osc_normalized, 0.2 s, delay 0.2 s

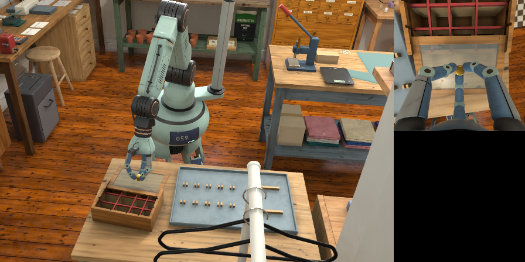R 430 -296 69, 29 -20 -94, -86 -48 -17, 13, tips 0 -14 145, 13 8 146, -12 7 145. Base. Camera 1487 -476 988, -77 29 -56, 33 94 3

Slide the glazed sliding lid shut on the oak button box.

[0.142, -0.090, 0.003, 0.000, 0.000, 0.000, 1.00, 0.000, 0.000, 0.000, 0.000, 0.000, 0.000, 0.000, 0.000, 0.000, 0.000, 0.000, 0.000]
